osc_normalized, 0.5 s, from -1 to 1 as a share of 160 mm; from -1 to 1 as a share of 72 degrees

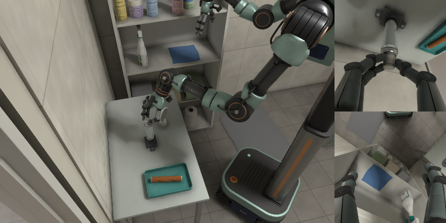R 604 -141 332, 0 0 -100, 0 100 0, 126, tips 0 -75 146, 12 74 147, -12 74 147. L 521 479 179, 19 49 -85, -94 34 -1, 15, tips 0 16 145, 12 -16 146, -12 -17 146. Base. Camera -27 1001 1069, 43 -51 -74, -80 -60 -4

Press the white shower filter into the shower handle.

[0.000, 0.000, 0.000, 0.000, 0.000, 0.000, -1.00, 0.000, 0.000, 0.000, 0.000, 0.000, 0.000, 0.000, 0.000, 0.000, -0.010, -0.027, 0.071, 0.000, 0.000, 0.000, 0.63, 0.000, 0.112, 0.031, 0.000, -0.089, 0.019, 0.000, -0.096, 0.027, 0.000, 0.000, 0.000]
